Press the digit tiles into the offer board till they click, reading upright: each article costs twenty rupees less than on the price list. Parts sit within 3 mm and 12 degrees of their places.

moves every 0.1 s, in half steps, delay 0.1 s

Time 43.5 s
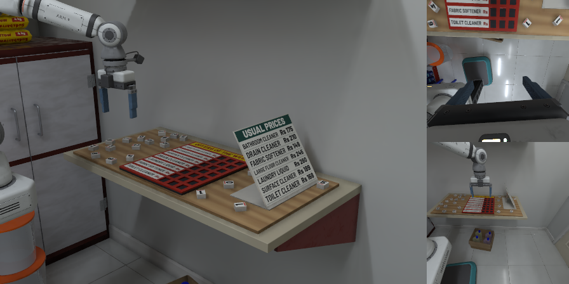C519 R427587576499600500580501440110e337505580

hold
B503500495
B510500483
B519499464
R504502501 B528499444
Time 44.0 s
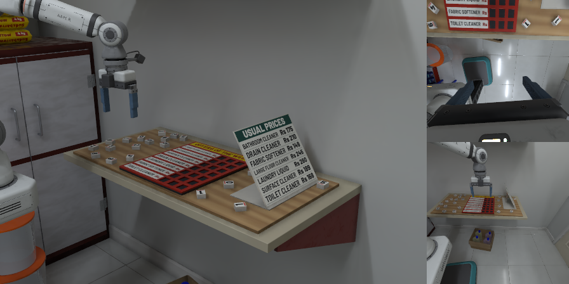C519 R430587575500600500578501438110e340504582

B535498427
R500500498 B540497413
B542497405
R500500498 B541497402
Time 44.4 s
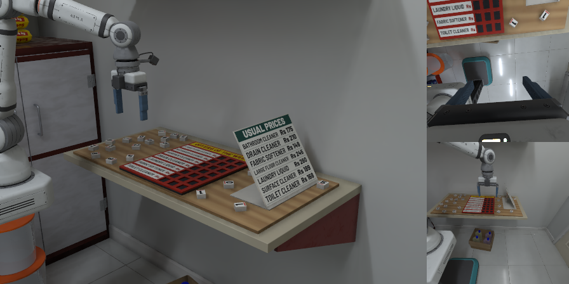C519 R440587568499600500568501426110e352505588

B537496406
B530494419
B521494437
R496498501 B512492466
